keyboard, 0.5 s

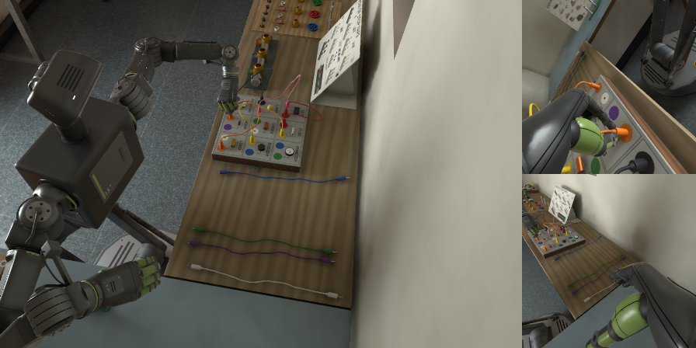R -274 869 361, -16 87 47, 94 -1 35, 96, tips 15 -12 123, 21 106 124, 4 106 125, -13 107 122, -28 104 102. L -93 1169 1142, 23 97 -8, 33 0 94, 0, tips 12 -36 124, 17 -53 125, 6 -44 66, -10 -42 58, -22 -41 53. Base. Camera 1247, 2 81 59, 100 -2 0

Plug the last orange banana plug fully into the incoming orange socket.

R> d2 w2 L> d1 r21 w2 z14 thumb -1 17 2 index -3 -20 2 middle 0 -1 6 ring 0 1 4 little 0 2 6
